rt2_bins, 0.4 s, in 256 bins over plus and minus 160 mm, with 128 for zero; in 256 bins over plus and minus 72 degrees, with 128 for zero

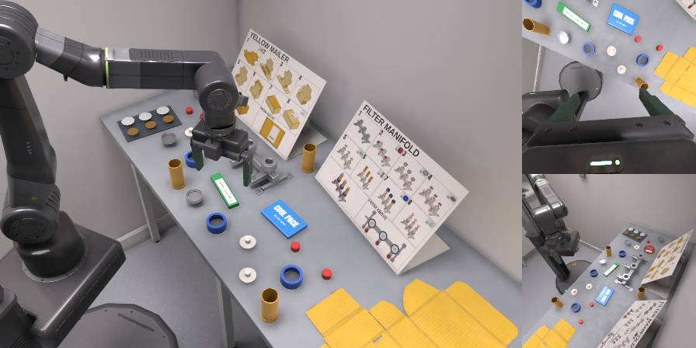R 281 -391 355, 0 0 -100, 0 -100 0, 110. Base. Camera -348 -769 1087, 64 29 -71, 41 -91 0

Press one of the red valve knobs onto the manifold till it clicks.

0 130 120 120 128 128 128 93 128 128 128
